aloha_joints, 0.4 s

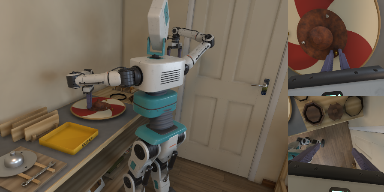R joints 16 126 -3 99 127 -98 6, 316 -478 359, 0 0 -100, 0 -100 0, 128. L joints 78 39 -87 84 -99 84 -88, 522 219 45, 0 0 -100, -72 69 -1, 20. Torso joints 382. Base. Camera -810 904 684, 68 -64 -35, -67 -74 5
[1.365, 0.678, -1.522, 1.472, -1.723, 1.469, -1.538, 0.15, 0.275, 2.197, -0.053, 1.735, 2.214, -1.705, 0.104, 1.00, 0.382, 0.000, 0.000, 0.000]

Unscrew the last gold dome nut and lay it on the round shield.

[1.382, 0.672, -1.548, 1.466, -1.707, 1.461, -2.358, 0.00, 0.274, 2.197, -0.053, 1.735, 2.214, -1.705, 0.104, 1.00, 0.382, 0.000, 0.000, 0.000]
